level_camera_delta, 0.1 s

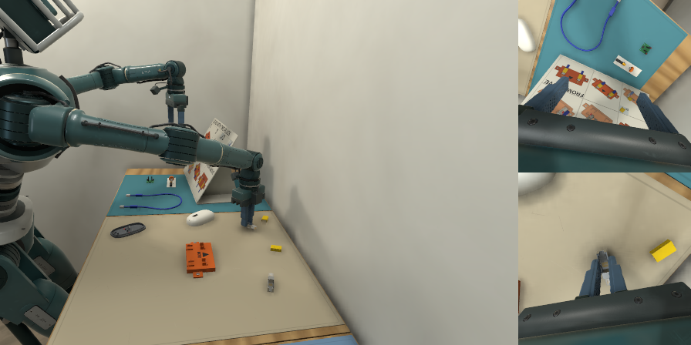R -8 484 997, 0 100 1, 65 0 76, 14. L -310 234 1295, 0 100 0, -52 0 86, 110. Base. Camera 508, 2 30 95, 100 -7 0

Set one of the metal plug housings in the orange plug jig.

R496473495500497500486 L500500500 B500500500
